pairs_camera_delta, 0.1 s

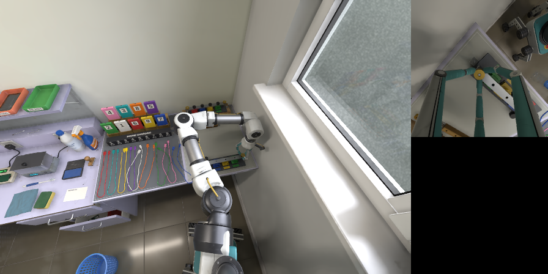R 250 121 1036, 0 55 83, -89 38 -25, 21, tips 0 -17 199, 15 8 199, -15 9 200. Base. Head -84 56. Camera 995, 0 -55 -83

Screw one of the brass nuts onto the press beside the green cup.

position x=+0 y=+0 z=+0 rotation rx=-0.1 ry=-0.3 rz=-0.5 grip=-15 thumb thumb_x=+0 thumb_y=+5 thumb_z=-1 index index_x=-7 index_y=-2 index_z=-2 middle middle_x=+8 middle_y=-4 middle_z=-3 | head pan=+0.1 tilt=+0.0
